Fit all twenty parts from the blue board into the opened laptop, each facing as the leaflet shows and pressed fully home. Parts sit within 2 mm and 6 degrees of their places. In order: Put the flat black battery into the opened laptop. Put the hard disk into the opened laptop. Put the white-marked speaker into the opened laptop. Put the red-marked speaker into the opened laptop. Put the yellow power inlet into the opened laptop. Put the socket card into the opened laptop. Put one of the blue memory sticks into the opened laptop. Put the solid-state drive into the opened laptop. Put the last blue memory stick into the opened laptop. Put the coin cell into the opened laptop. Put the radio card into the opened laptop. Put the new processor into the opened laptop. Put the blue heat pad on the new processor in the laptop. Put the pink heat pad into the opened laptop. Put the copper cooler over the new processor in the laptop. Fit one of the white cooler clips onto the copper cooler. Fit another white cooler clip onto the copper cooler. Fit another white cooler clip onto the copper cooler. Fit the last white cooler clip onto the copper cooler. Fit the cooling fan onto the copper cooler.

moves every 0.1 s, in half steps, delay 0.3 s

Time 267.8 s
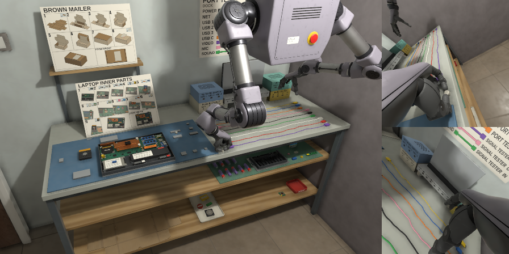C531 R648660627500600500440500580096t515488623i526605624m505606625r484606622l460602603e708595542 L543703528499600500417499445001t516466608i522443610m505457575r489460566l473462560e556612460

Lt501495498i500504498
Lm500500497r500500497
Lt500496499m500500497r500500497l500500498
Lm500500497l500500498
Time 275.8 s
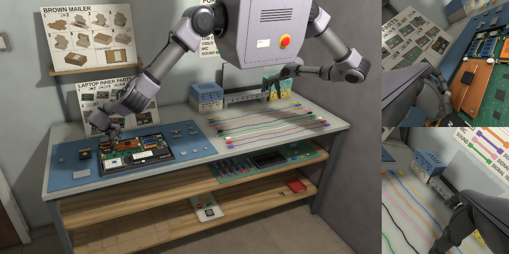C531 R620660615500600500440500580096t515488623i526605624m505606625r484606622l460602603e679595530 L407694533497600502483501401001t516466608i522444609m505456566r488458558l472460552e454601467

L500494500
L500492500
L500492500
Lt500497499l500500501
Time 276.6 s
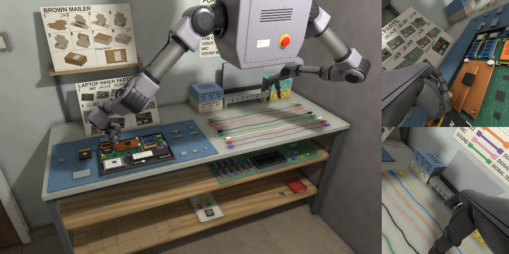C531 R620660615500600500440500580096t515488623i526605624m505606625r484606622l460602603e679595530 L407693533497600502483501401000t517462607i521448607m505456566r488458558l472460553e453600466

Lr500500502
Lm500500501
hold
L502498501t500502500i500498500
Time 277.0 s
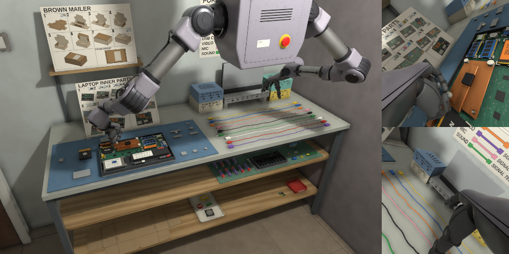C531 R620660615500600500440500580096t515488623i526605624m505606625r484606622l460602603e679595530 L407693533497600502483501401000t516462608i522445609m505457574r489460566l473462559e453600466

L506494502500502500500t500506500i501495500
L515492506500506500500t500509500i501492500
L535492519500512500500i501493500
L558492531500516500500
L576496541498522499500
L587498546498526499500
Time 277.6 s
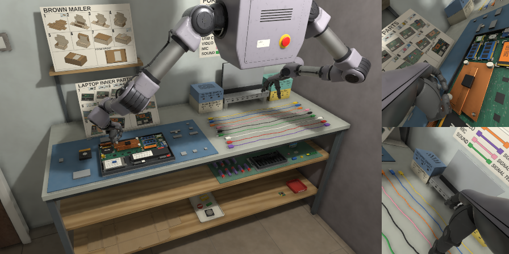C531 R620660615500600500440500580096t515488623i526605624m505606625r484606622l460602603e679595530 L409691534497600502480501402006t516468608i522439609m505457574r489460566l473462559e454600464

L592498550499526497500
L591500547499526497500
L590500549498528499500
L588500549498528499500
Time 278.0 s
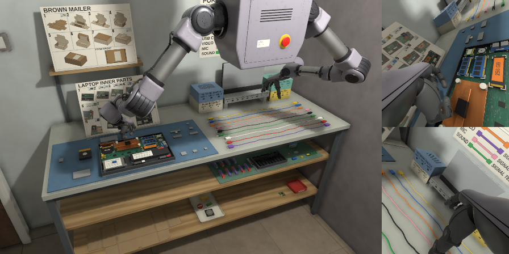C531 R620660615500600500440500580096t515488623i526605624m505606625r484606622l460602603e679595530 L426690543497600501464500407010t515471608i522436609m505457574r489460566l473462559e461606465

L590500549498526499500
L592500548498526499500
L592500548499528497500
L592500550499528497500
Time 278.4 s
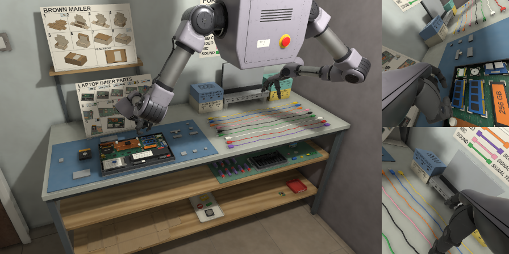C531 R620660615500600500440500580096t515488623i526605624m505606625r484606622l460602603e679595530 L445691553498600500446499416010t515471608i522436609m505457574r489460566l473462559e473616471

L588500549498526499500
L585500545498524499500
L573506538498522499500
L553512529500516500500
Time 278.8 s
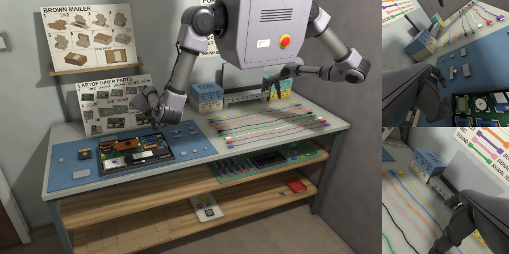C531 R620660615500600500440500580096t515488623i526605624m505606625r484606622l460602603e679595530 L465691563499600500430499429010t515471608i522436609m505457574r489460566l473462559e488624483

L530514517501510498500
L510512507
L502506501
hold
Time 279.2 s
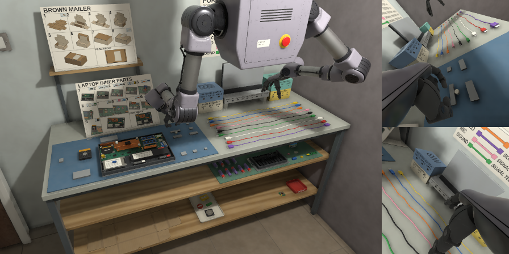C531 R620660615500600500440500580096t515488623i526605624m505606625r484606622l460602603e679595530 L479692571499600500420499439010t515471608i522436609m505457574r489460566l473462559e498626492

hold
hold
hold
hold
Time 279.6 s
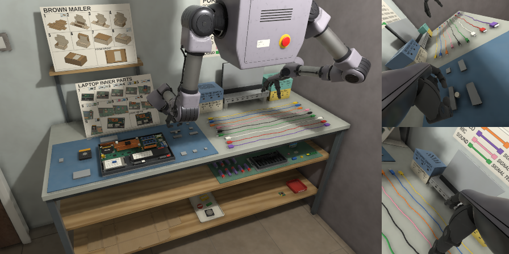C531 R620660615500600500440500580096t515488623i526605624m505606625r484606622l460602603e679595530 L480693571500600500420500440010t515471608i522436609m505457574r489460566l473462559e498626493

hold
L502508494
L506516492
L509524489500502500500
L509526489
L505522493
L502518496
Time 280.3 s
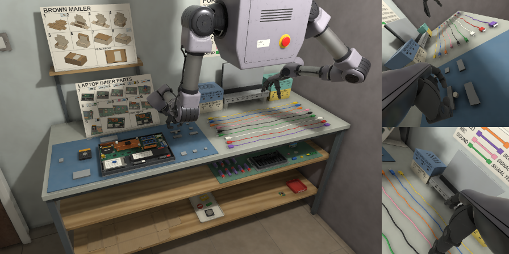C531 R620660615500600500440500580096t515488623i526605624m505606625r484606622l460602603e679595530 L480696570500600500420500440010t515471608i522436609m505457574r489460566l473462559e499627492

L500512500
L500508500
L500504500
hold
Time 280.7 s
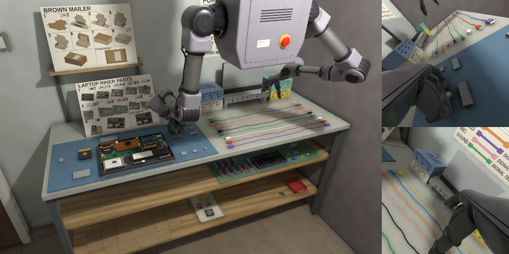C531 R620660615500600500440500580096t515488623i526605624m505606625r484606622l460602603e679595530 L481700569500600500419500441010t515471608i522436609m505457574r489460566l473462559e500627493

hold
Lt500497500i500501500
Lt500494500i500505500
hold
Li500505500
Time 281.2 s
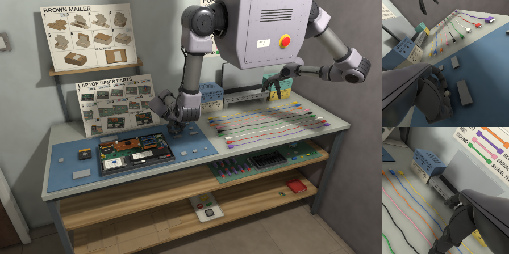C531 R620660615500600500440500580096t515488623i526605624m505606625r484606622l460602603e679595530 L481701569500600500419500441010t515471608i522436609m505457574r489460566l473462559e500627493

Li500505500
Lt500499500i500505500
Lt500501500i500499500
Lt500499499i500501499m500500499r500500499
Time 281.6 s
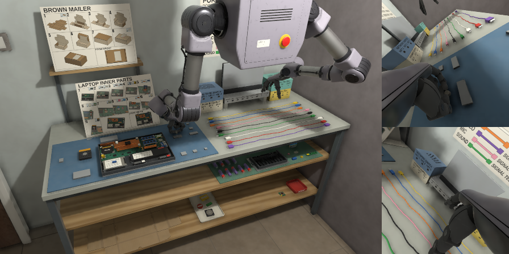C531 R620660615500600500440500580096t515488623i526605624m505606625r484606622l460602603e679595530 L481701569500600500419500441001t515465608i522442609m505457574r489460566l473462559e500627493

Lt501497498i500503498m500500497r500500497l500500497
Lt501496498i500505498
Lm500500497r500500497
Lm500500497r500500497l500500498
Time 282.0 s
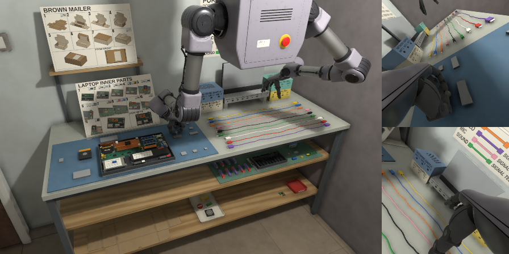C531 R620660615500600500440500580096t515488623i526605624m505606625r484606622l460602603e679595530 L481701569500600500419500441001t515465608i522443609m505457573r489460565l473462559e500627493

Lm500500497l500500498
Lm500500497r500500497l500500498
Lm500500497r500499497l500500498
hold
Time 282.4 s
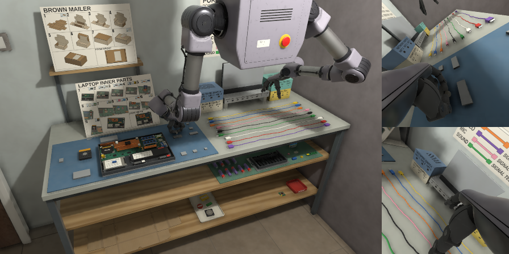C531 R620660615500600500440500580096t515488623i526605624m505606625r484606622l460602603e679595530 L481701569500600500419500441000t515465608i522444609m505457569r489460561l473462556e500627493

Lm500500497l500499498
Lm500499498r500499499
L500498500
L500492500
L500480500l500499499
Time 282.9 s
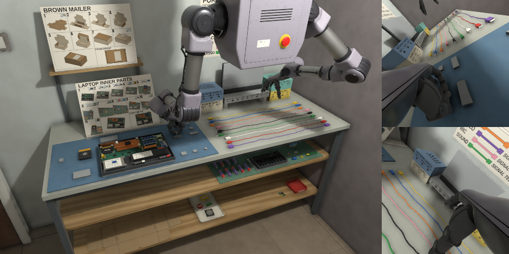C531 R620660615500600500440500580096t515488623i526605624m505606625r484606622l460602603e679595530 L481701569500600500419500441000t515465608i522444609m505456565r488459558l473462553e500627493

L500468500
L500458500
L500452500
L500460500
